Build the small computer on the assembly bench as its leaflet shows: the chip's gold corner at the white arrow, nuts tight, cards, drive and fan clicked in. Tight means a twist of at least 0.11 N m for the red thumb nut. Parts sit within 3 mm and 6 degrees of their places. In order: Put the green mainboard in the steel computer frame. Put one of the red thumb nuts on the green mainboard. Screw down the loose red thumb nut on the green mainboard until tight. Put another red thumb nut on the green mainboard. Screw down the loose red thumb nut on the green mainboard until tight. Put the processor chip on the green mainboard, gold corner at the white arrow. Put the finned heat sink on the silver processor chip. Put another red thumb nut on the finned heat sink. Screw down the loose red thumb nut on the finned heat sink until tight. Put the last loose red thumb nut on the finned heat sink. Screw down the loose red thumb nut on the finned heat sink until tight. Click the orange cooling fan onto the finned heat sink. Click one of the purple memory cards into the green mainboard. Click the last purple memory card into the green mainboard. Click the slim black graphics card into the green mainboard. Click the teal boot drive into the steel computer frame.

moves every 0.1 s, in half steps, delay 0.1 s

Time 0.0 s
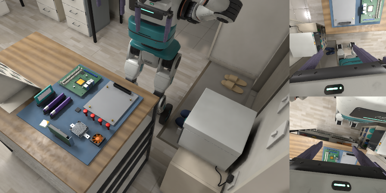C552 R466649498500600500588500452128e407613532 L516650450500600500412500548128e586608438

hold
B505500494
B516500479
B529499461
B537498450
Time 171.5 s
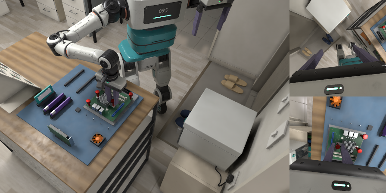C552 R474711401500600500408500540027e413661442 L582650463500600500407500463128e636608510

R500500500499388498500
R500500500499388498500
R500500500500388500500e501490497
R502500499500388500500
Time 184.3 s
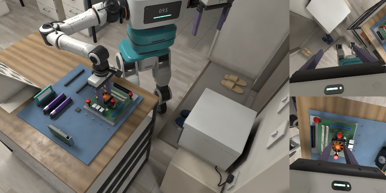C552 R464712408500600500446500416049e404655451 L582650463500600500407500463128e636608510

hold
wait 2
R500498500500500500515
R500500500500500500509
hold
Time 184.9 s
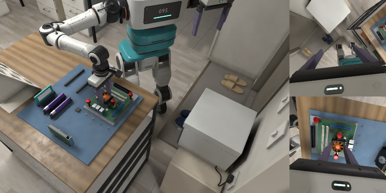C552 R464712408500600500446500416049e404655451 L582650463500600500407500462128e636608510

hold
hold
hold
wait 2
R500478500
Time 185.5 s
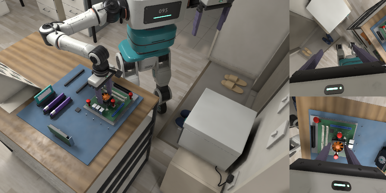C552 R464712408500600500446500416058e404655451 L582650463500600500407500463128e636608510

R496458500500496500464
R472462495500476500500
R445478491500456500500
R431494490500444500500
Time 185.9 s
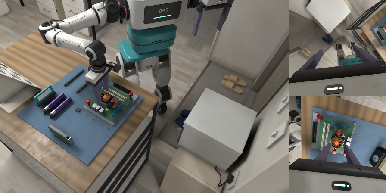C552 R460705407500600500457500410054e403654452 L582650463500600500407500462128e636608510

R426504490500438500500
R425506489500436500500
R424508487498436501500
R424508487498436501500
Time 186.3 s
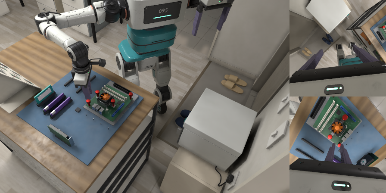C552 R444706404501600500503500400022e398649462 L582650463500600500407500462128e636608510

R425506489501436502500
R425506489501436502500e490490524
R425508489498436501500e489492526
R425506489498436501500e492494523
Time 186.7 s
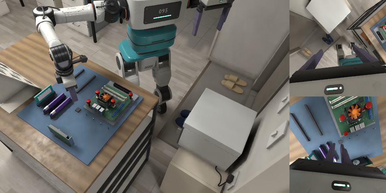C552 R427707402500600500549500413022e395645468 L582651463500600500407500462128e636608510

R426508490500438500500
R438518491501448502500
R452530492499460503500
R473534497498476501500
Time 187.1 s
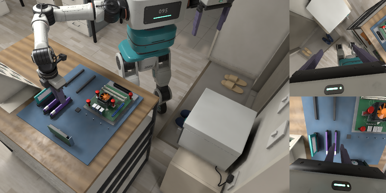C552 R412711399500600500581500441022e394644472 L582650463500600500407500463128e636608510

R490530499
R500518500
R502506499
hold
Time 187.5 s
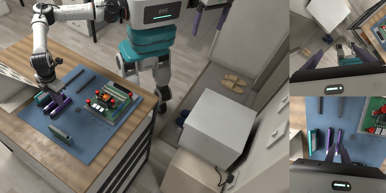C552 R410716399501600500584499447022e393644473 L582650463500600500407500462128e636608510

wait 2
R502512499
R502526499501502502500
R500530500
R500524500
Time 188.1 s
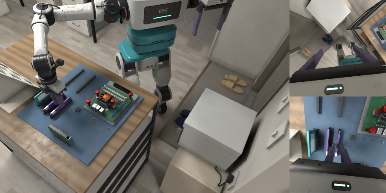C552 R410719399500600500584500446022e394644472 L582650463500600500407500463128e636608510

R500514500
hold
hold
R500500500500500500478
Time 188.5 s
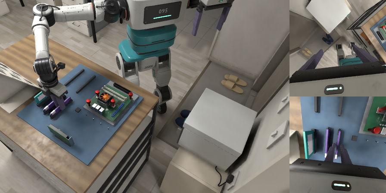C552 R410722399500600500584500446022e394644471 L582650463500600500407500463128e636608510

hold
hold
hold
hold
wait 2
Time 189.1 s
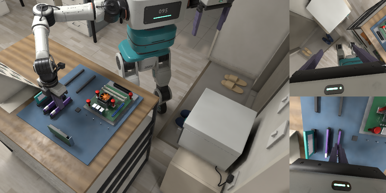C552 R410722399499600500584501446006e394644471 L582650463500600500407500463128e636608510

hold
R502476499
R503450501
R508428502499506498500
R520418507500516500500
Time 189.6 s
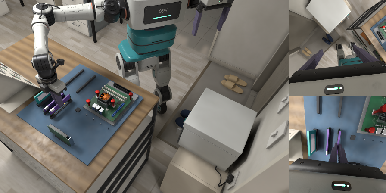C552 R411717399499600500584500446006e394644472 L582650463500600500407500462128e636608510

R548430517500534500500
R575452525502554499500
R586472528502564499500
R589484529502564499500
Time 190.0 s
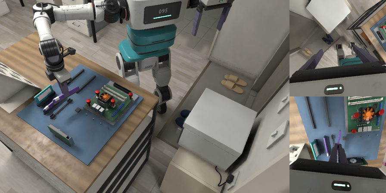C552 R420702402499600499567500426006e394644472 L582650463500600500407500463128e636608510

R589490529501564497500
R591490528501566497500
R591490528501566497500
R589490529500566500500
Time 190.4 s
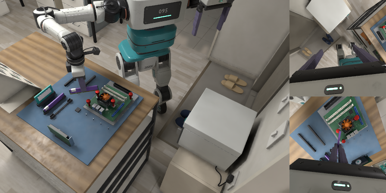C552 R443699410500600500518500402006e395646467 L582650463500600500407500462128e636608510

R589490529500566500500
R589492529501566497500e529520445
R588504527501566497500e532518446
R581522526501562497500e535518451
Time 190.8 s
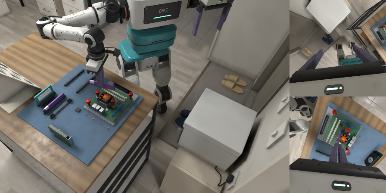C552 R462697416500600499469499405006e401651456 L582650463500600500407500463128e636608510

R553546517499540498500e517516477
R523564508500518500500
R505556502
R500538500
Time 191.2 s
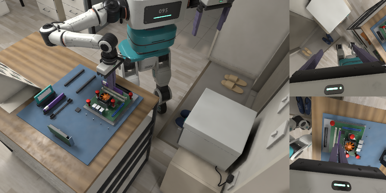C552 R472706419499600500446499416006e405655450 L582650463500600500407500462128e636608510

R500518500499500498500
hold
hold
hold
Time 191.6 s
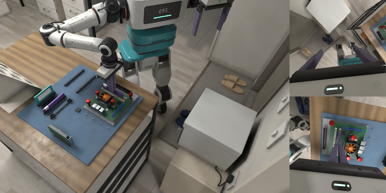C552 R472711419500600499446500416006e404655451 L582650463500600500407500463128e636608510

hold
R500502500
R499506498501500502500
R499510498
R500510500
R498510501
